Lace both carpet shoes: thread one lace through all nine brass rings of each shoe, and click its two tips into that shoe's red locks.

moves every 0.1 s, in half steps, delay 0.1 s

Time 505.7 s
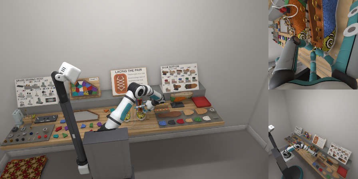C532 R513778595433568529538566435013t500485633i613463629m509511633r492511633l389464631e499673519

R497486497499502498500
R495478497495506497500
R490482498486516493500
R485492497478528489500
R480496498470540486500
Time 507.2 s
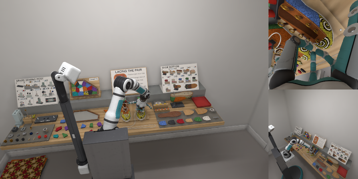C532 R504777594480595526480522404013t500485633i613463629m509511633r492511633l389464631e477654510

R483502498490536485500
R489508496494524489500
R496514498498512494500
R499512498497504497500
hold
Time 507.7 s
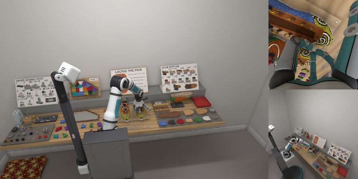C532 R501779594495598522460518410013t500485633i613463629m509511633r492511633l389464631e471652510

R500498497500500500500
hold
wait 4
R502500499
hold
hold
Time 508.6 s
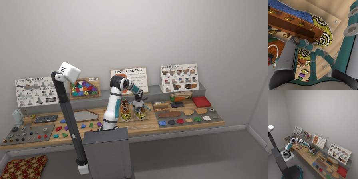C532 R501780595496598521460518410013t500485633i613463629m509511633r492511633l389464631e471653511

R500498497
hold
R502502499
R504510499501504502500
R507518499
R506518501503504500500
R503516500503502500500
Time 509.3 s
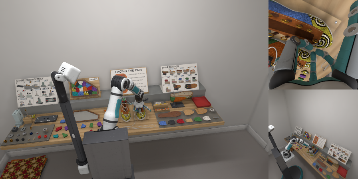C532 R502782595495598522458518411013t500485633i613463629m509511633r492511633l389464631e472654512

R500514500
R498512501
R498510501
R498508501
R500504500
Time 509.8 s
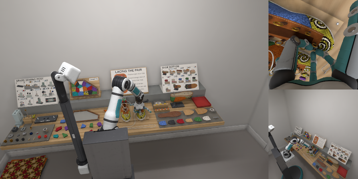C532 R503786595495597523457519412013t500485633i613463629m509511633r492511633l389464631e473655514

hold
Rt500501500m499500500r501499500l498500498
Rt500504500m497497500r503496500
Rt500505500m497496500
Rt500505500r503496499l498499498
Rm497496500r503497500
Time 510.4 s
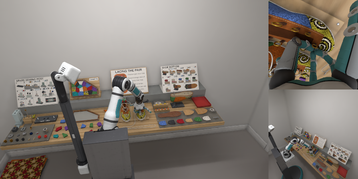C532 R503787596495597523457519412005t500490633i613463629m507509633r493508634l390465632e473656515

Rt500501499m499499499r502498498
Rt500503497i498501502m498498497r503497496l500500499
Ri497501503l502501502
Rt500504498i496501504m497497498r504496497l503501502
Rt500504498i495502504l502500501
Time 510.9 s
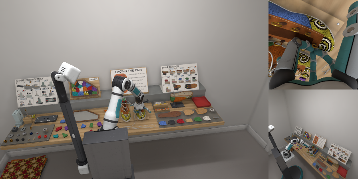C532 R503787596495597523457519412005t500490632i611464631m506508632r493509633l392465633e473656515

Rt500505497i494502505m497496497r504495496l502500502
Ri494502505r505495495l506502505
R500494497t500506496i494502504m496495496r505494495
R502486496t500506495i494502504l505502504
R502476496t500507494i494502504m496495495r505493494l503501502
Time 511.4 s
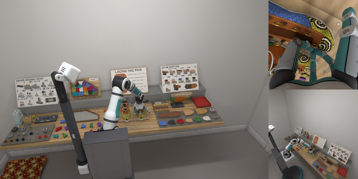C532 R503786596495597523457519412004t500490633i601467638m506508633r493508634l398467639e473655514

R501470494i493502504l503501502
R499470496i493502504l503501502
R500472497i493502504l503501502
R500480497
R500490497i496501502l502501501
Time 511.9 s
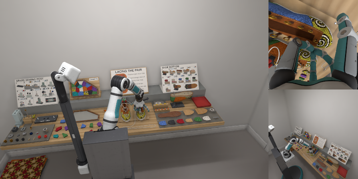C532 R503779595496597523457519412004t500490633i592470643m506508632r493508634l402468641e471653511

hold
Ri498501501l502501501
Rl503501502
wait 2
R498488504501498502500
R497478513500492503500
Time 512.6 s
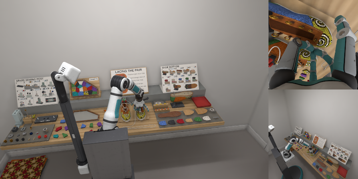C532 R503779595495597523457519412004t500490633i589471645m506508632r493508634l406470644e471652510

R497474528498482507500l499500499
R496476548498472510500
R493476563498464510500
R492476569498460507500l502500501
R493478560498462501500
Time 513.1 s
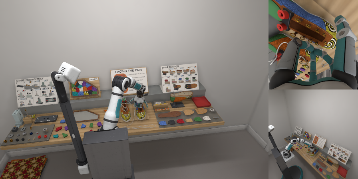C532 R501773605485597519474515405004t500490633i589471645m506508632r493508634l406470643e473656516

R493482548500470497500
R492486535499478496500
R495490528498482494500
R494488534498480491500
R490484545498474488500
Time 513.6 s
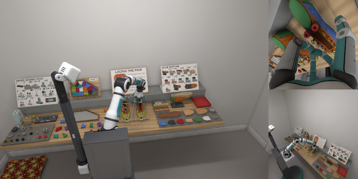C532 R500769618483598513501513401004t500490633i589471645m506508632r493508634l408470644e474664525

R489482559496468485500
R489480569493468482500
R490482566492472484500
R491486555493478485500
R500500541495484491500
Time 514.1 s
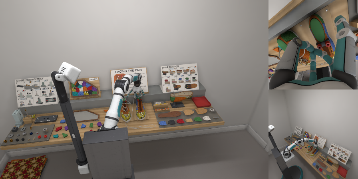C532 R497764635495600503530504405004t500490633i589471645m506508632r493509634l408470644e471679539

R513514531498492494500
R522528521
R526532515
R526532507
R523528502
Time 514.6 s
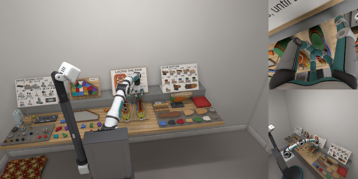C532 R502770642499600501536501407004t500490633i589471645m506508632r494509634l408470644e474691545

R518520500
R514512501t500505496m497496497r504494495
R509504498t500502499m499499499r501498499
Rt500499500m500501500r500501500
Rm500501500r500501500
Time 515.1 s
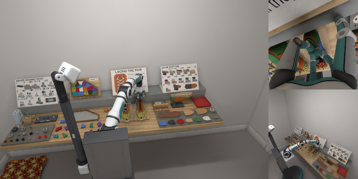C532 R506774642499600501535501407005t500490633i589471645m506508633r493508634l408470644e476694546

R500500497t500499500m500501500r500502500
Rt500498500m501501500r500502500
Rt500496500m502503500r498503500
Rr498503500
hold
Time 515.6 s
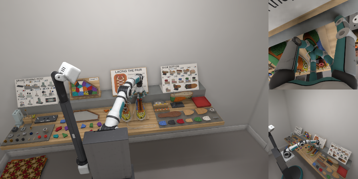C532 R506775642499600501535501407011t500487633i589471645m508510633r492511634l408470644e475693546

hold
hold
R499490498
R499480498
R497478497500504500500i504499498l496499498
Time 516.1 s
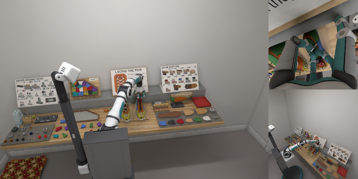C532 R506774643499600501535501407014t500485633i589471645m509511633r491512634l408470644e475693546

R496484495499512498500i513496493r500500499l488496493
R492492496497522497500i516495491l485495489
R489498496499530496500i515495490r501500499l488496491
R486500496498534494500i510497492l493498494
R486498496499536493500
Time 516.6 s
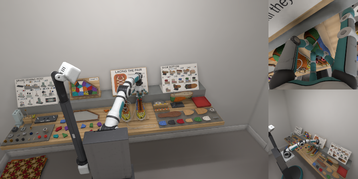C532 R504771642501600500521500402014t500485633i605466636m509511633r491512633l396466637e474692546

R489498496501530494500r500499500
R493498495500522497500i503499497
R497498497
hold
R499498498500500500500
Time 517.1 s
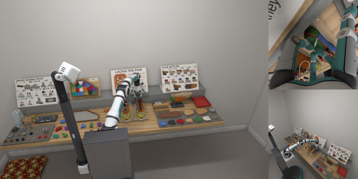C532 R502771642504600499498499400013t500485633i606466635m509511633r491512633l394466635e472691546

hold
hold
hold
R500488497500496500500
R500478497500492500500
R500476497500486500500
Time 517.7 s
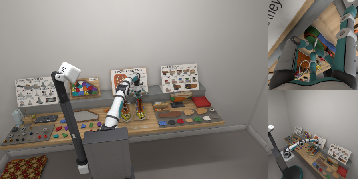C532 R502769642504600499501499400013t500485633i606466636m509511633r491512633l394466635e472690546

R501484494500482500500
R501488494500480500500
R502490496498478501500
R502490496498478501500
R502492496500480500500
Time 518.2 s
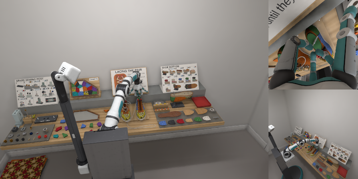C532 R503766641504600499519498402013t500485633i606466636m509511633r491512633l394466635e472689545

R500502497500484500500
R500514497500488500500
R500524497
R499524496
R499516496
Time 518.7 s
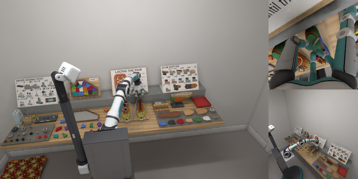C532 R503770641504600499528498404013t500485633i606466636m509511633r491512633l394466635e472689545

hold
hold
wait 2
R503508500500502503500
R504516502
R506520501
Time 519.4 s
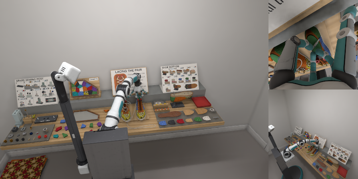C532 R503773641503600499527498404013t500485633i606466636m509511633r491512633l394466635e473690545

R502514499
hold
R499502498
R499502498t500502500i507497493m498499500r501499500l493498494
Rt500505500m497496500r503496500
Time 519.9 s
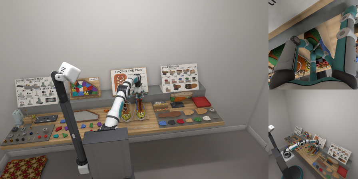C532 R503775642503600499527498404013t500485633i606466636m509511632r491511632l394465635e473692546

Rt500505500
Rt500505500m497497501r503497501
Rt500505500m497497501r503497501
Rt500500499m499501500r504496501
Rt500499499r505495501
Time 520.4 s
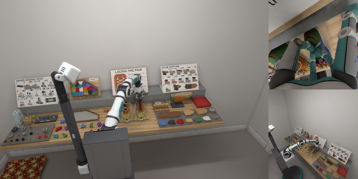C532 R503775642503600499527498404003t500491634i608464633m507507634r494507634l387464629e473692546

Rr505495500
Rr505496500
Rr503499500
Rt500503498i504499497m497498498r502500498l501500501
Rt500505496i501500500m496496497r503499497l504501504
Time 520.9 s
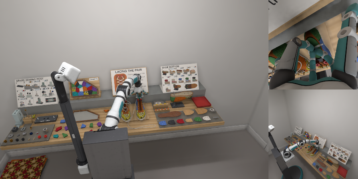C532 R503775642503600499527498404001t500489633i609464633m507509633r496502633l387464629e473692546

R500502497i496502503l508502507
R500492497i493503506
R502482496i493502505l507502506
R500474497i497501502l506502505
R500472497i499500501m497497497
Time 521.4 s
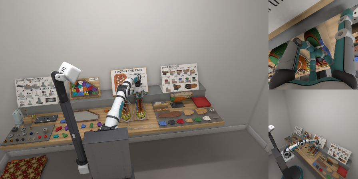C532 R503772642503600499527498404000t500491632i599468641m507508633r496502633l397466638e473691546

R499472498t500502499i502499498m498498498r503499499
R500476497t500501499i505498496m498499498r503500499l498500499
R500486497i505498496l496499497
Ri501500499l495499496
Rl496499497
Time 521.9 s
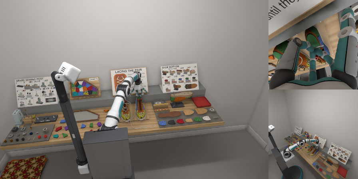C532 R503768642503600499527498404000t500491632i602467638m507508633r496502633l397467638e473690545

Rl499499499
hold
Rl500500499
Rl500500499
Rl501501501
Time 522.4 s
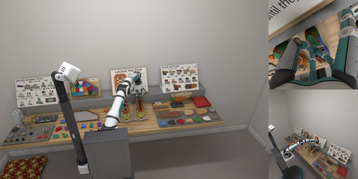C532 R503768642503600499527498404000t500491632i601467639m507508633r496502633l396466636e473690545

Rl503501502
hold
Rt500502499
Rl501500501
R498490494501500502500i499500500l501500501
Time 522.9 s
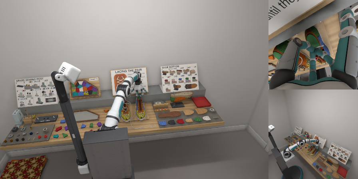C532 R503768642503600499527498404000t500491632i601467639m507509633r496502633l399467638e473690545

R498484488505502503500
R498486473511502507500
R498492457518502509500i501500500
R497498446523504512500l499500499
R495504437526502515500i501500500
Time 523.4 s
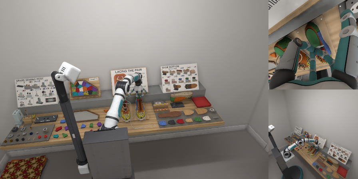C532 R503766634497599511525512404000t500492632i601467639m507509633r496502634l400467639e473674535

R495508431528502515500i499500501m497497498r503499498l501500500
R495510431527500514500i497501501l503501502
R495512434526498512500t500503498i497501502m497497497r503498497l505502503
R495512447520496509500t500502498i497501502r503498498
R495510460515496506500t500502499i497501502m497498498
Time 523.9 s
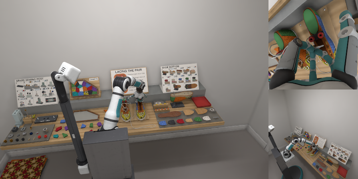C532 R501769618485593534523537410000t500492632i598468640m507508633r496502633l403469641e473658518

R496508467511496504500t500501499i499500500m498498498r502499499l499499499
R496510464511498504500i502499498l497499498
R495512450514496507500i504499497l496499498
R492516437515496508500i504499498l496499498
R493518428512498508500
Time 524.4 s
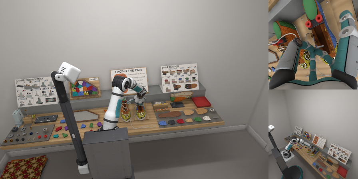C532 R500772609480588543524547415000t500491632i599468639m507508633r496502634l401468639e474654512

R490522428506498508500
R491520440502498506500
R494518455501500504500
R498520476500500503500
R499522493i500500499
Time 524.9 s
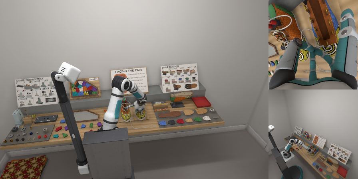C532 R497778594476584548522553418000t500491632i601467639m507508633r496502634l399467638e474651505

R501522504
R502520509
hold
R500502500
hold
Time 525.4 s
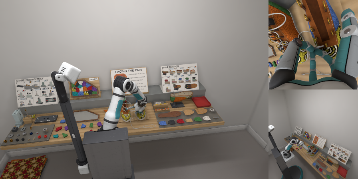C532 R498783595475585547522552418000t500491632i601467638m507508633r496502634l399467638e477653509

hold
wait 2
R500500497501500504500
R503500497501500507500
R507500499501500507500
R508500501501502504500
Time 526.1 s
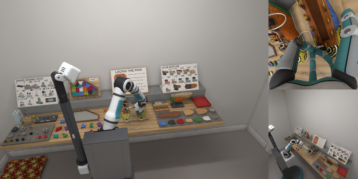C532 R498783595473584547520553418000t500491632i601467638m507508633r496502634l399467638e478654509

R510500500500504503500
R509498498500504503500
hold
R502498499
hold
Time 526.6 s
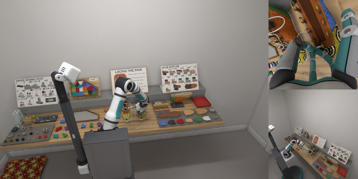C532 R500783595471583548517554417000t500491632i601467638m507508633r496502634l399467638e479655510

hold
hold
R502496499498506501500
R506496501498510504500
R506498501498512504500
R506498501498512504500
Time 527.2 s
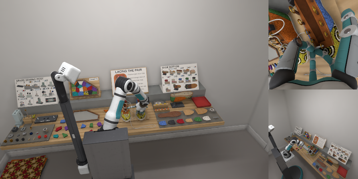C532 R501783596472583549512553416000t500491632i601467638m507508633r496502634l399467638e479655510

R506496501499510506500
R506496501499510506500
R506498501499512506500
R507498499499512506500
R509498498499510506500
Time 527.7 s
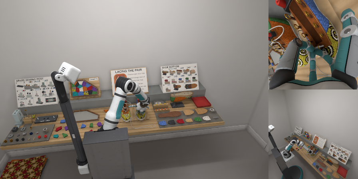C532 R503783596473582551499552415000t500491632i601467638m507508633r496502634l399467638e480655510

R509498498500510503500
hold
hold
hold
hold
